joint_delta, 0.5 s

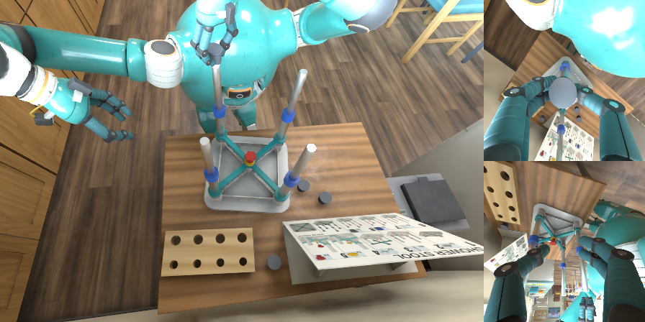R joints 121 131 -58 113 148 -103 -152, 299 -361 366, 0 48 -88, -100 -1 -1, 44, tips 0 -31 145, 12 30 147, -12 30 146. L joints 159 26 -55 90 -47 102 -135, 227 -114 430, -10 -7 -99, -35 94 -3, 19, tips 0 18 144, 12 -18 146, -12 -18 145. Torso joints 313. Base. Camera 669 -243 787, -40 20 -89, 38 92 4

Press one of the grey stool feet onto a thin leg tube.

R500500500500500500500501t500500500i500500500m500500500 L483498496516499490507485t500472485i500525488m500524490 B500500500
